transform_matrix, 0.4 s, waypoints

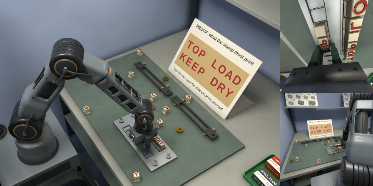R 418 -195 51, 0 1 -100, 100 0 0, 26. Base. Camera -12 -851 1070, 39 62 -69, 84 -54 0
matrix: 0.003 1.000 -0.001 0.418 1.000 -0.003 0.006 -0.195 0.006 -0.001 -1.000 0.051; gripper: 0.026
base: 0.000 0.000 0.000

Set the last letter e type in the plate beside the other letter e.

matrix: 0.005 1.000 -0.001 0.418 1.000 -0.005 0.006 -0.195 0.006 -0.001 -1.000 0.055; gripper: 0.030
